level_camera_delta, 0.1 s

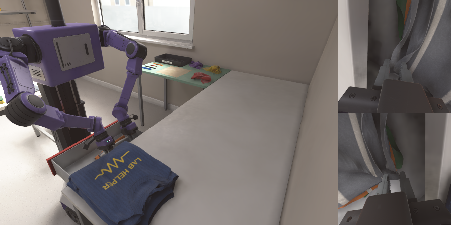R -286 707 724, 41 86 -29, 70 -50 -50, 25. L -186 705 854, 41 86 -29, -70 50 50, 24. Base. Camera 1416, 0 50 86, 100 0 0

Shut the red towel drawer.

R505494496497500495500 L507494495497500496500
